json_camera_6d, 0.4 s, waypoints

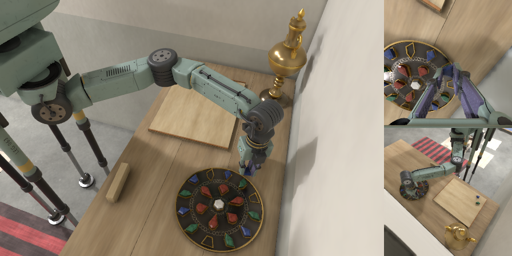R 177 131 832, -2 65 76, 98 -13 14, 21. Base. Camera 794, 0 -65 -76
{"arm": {"position": [0.177, 0.131, 0.832], "rotation": [-0.188, -0.749, 0.635, 0.982, -0.132, 0.135], "gripper": 0.021}, "base": [0.000, 0.000, 0.000]}

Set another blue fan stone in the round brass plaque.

{"arm": {"position": [0.198, 0.191, 0.803], "rotation": [-0.195, -0.747, 0.636, 0.981, -0.143, 0.132], "gripper": 0.000}, "base": [0.000, 0.000, 0.000]}
